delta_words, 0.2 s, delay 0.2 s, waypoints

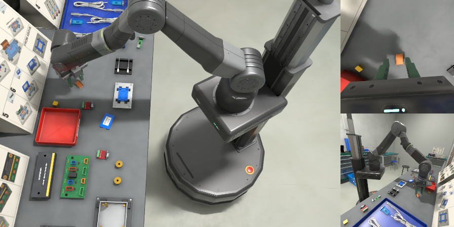R -289 1130 726, 0 100 -1, 74 0 68, 40. Base. Camera 1162, 7 88 46, 100 -7 0

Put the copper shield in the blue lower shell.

R right 8 down 10 away 1 cw 1 open 1 B500500500
